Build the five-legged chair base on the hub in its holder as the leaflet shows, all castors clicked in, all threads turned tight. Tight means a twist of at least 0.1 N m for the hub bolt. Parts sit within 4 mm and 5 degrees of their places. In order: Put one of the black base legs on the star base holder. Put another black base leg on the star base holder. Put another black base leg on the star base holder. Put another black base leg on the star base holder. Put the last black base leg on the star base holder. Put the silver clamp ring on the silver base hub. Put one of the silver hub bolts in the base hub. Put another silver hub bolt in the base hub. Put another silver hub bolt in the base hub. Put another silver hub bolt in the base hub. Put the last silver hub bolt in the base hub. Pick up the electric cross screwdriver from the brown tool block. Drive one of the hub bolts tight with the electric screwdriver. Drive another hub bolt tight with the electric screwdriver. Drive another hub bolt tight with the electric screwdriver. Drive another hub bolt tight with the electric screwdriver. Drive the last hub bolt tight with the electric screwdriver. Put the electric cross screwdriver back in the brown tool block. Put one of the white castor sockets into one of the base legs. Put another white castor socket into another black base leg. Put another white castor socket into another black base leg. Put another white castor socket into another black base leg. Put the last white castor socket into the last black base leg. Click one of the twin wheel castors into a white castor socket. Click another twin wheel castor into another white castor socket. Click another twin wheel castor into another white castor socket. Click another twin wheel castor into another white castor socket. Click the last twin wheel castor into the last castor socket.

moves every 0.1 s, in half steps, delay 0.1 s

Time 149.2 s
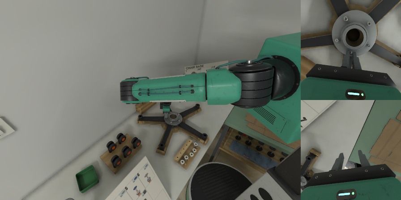C540 R648674460500600500598500483047e734583457 L519695430500600500490500401009e476586366

L501510498
hold
hold
L501498498500500500513
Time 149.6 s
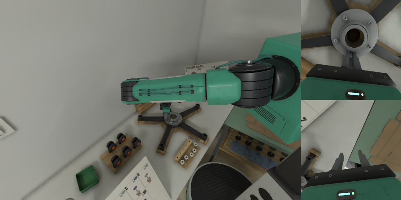C540 R648674460500600500598500483047e734583457 L519697430500600500490500401009e477587366

hold
hold
hold
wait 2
L497480501500494500500
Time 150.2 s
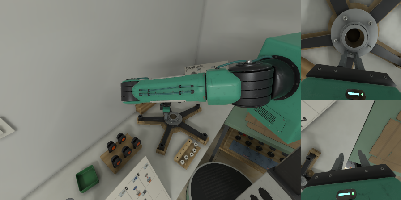C540 R648674460500600500598500483047e734583457 L519697430500600500490500401022e477587366

L493460508500486500505
L477440519500462500500
L464432531500438500505e491472494
L455426538500422500500e493472497
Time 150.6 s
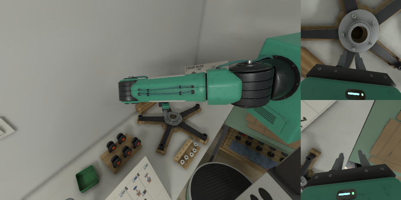C540 R648674460500600500598500483047e734583457 L516688433500600500508500400033e475585364

L450424543500416500504e493472497
L449426540500414500500e494478498
L449426542500414500505e497478503
L449426542500414500500e498476506
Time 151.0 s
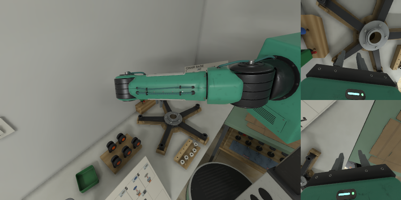C540 R648674460500600500598500483047e734583457 L505673442500600501563500423042e473579363

L449426542500414500505
L449430542500414500500
L449438540500414500504
L449444542500414500500
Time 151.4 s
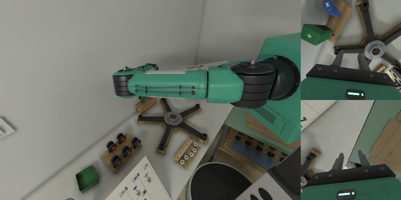C540 R648674460500600500598500483047e734583457 L494659451501600501597500474051e473574363

L449452542500414500505e509488532
L450466543500414500500e511490532
L451482541501416503503e514498540
L456498534499424502500
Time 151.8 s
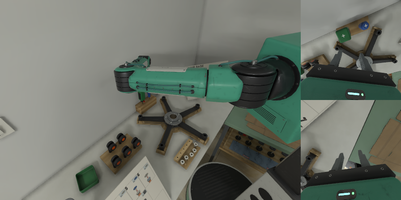C540 R648674460500600500598500483047e734583457 L483650460501600501594499535059e474572368

L465506529502438501500
L475510520502456501500
L484506513502470501500
L491502505500484500500
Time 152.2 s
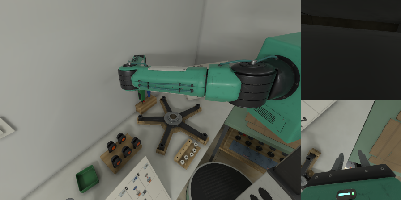C540 R648674460500600500598500483047e734583457 L476652466500600501572499570058e476573373

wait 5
L503496499
hold
hold
hold
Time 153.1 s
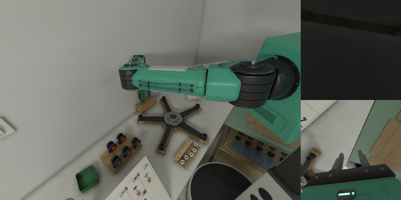C540 R648674460500600500598500483047e734583457 L475652466500600501569499573058e477574374

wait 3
L502516496
L502538496
L501566498499500502500
L502580501e519532523
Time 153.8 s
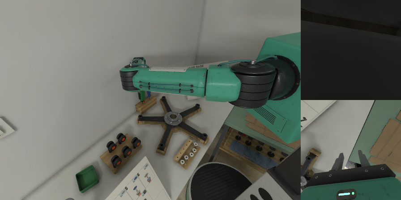C540 R648674460500600500598500483047e734583457 L475658466500600501569499573058e477576375

L501576498
L501560498
L502540496
L503522499
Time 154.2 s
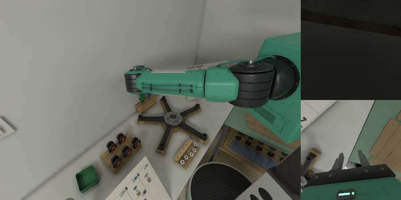C540 R648674460500600500598500483047e734583457 L475673466500600500569500573058e480582378

hold
L501500498
hold
L502498496500500500460
L502498496500500500460
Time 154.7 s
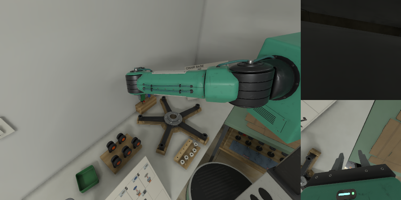C540 R648674460500600500598500483047e734583457 L475675466500600501569500573058e481584379

L503496499500500500460
L503496499502500501460
L503496499502500501490
L501496498500500500490
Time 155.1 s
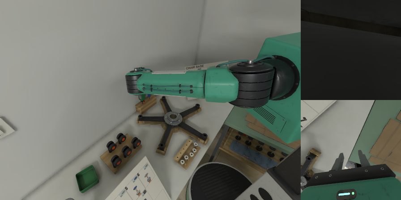C540 R648674460500600500598500483047e734583457 L475675466499600501569500573042e481584379

L501496498500500500490
hold
hold
hold
hold
